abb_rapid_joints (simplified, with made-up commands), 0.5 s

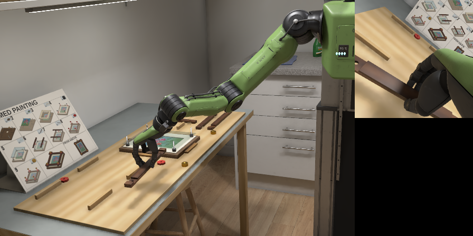R joints 25 40 73 -89 68, 506 -562 95, -1 -2 -100, 13 -99 2, 19, tips 15 29 124, 24 63 126, 7 64 125, -10 42 56. Torso joints 737. Base. Camera 1559 173 648, -83 -48 -30, -48 88 -7
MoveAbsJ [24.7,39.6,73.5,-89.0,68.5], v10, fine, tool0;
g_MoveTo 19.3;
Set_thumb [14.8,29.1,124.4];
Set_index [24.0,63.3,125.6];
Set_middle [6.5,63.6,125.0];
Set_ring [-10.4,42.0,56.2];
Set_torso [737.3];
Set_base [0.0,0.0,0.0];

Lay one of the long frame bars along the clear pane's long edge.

MoveAbsJ [24.4,39.4,72.9,-88.2,68.6], v30, fine, tool0;
g_MoveTo 4.6;
Set_thumb [16.0,43.5,120.6];
Set_index [22.8,56.1,123.6];
Set_middle [5.5,57.5,123.1];
Set_ring [-10.6,42.1,55.8];
Set_torso [755.6];
Set_base [-0.2,0.0,0.0];
